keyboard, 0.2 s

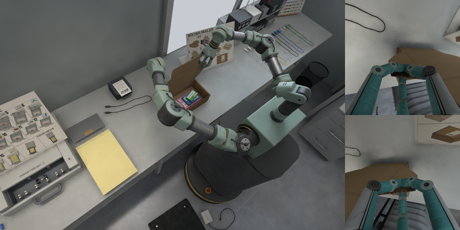R 316 990 930, -25 95 -18, 97 25 -2, 0, tips 0 -9 141, 6 0 140, -7 4 142. L 67 990 732, 23 95 20, 20 -25 95, 0, tips 0 8 143, 6 -1 141, -7 -5 143. Base. Camera 1190, 11 87 48, 99 -12 0

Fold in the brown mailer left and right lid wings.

R> d3 s7 e10 z15 L> d7 s5 q10 z17 thumb 0 -2 -2 index -1 -1 -2 middle 1 1 -1
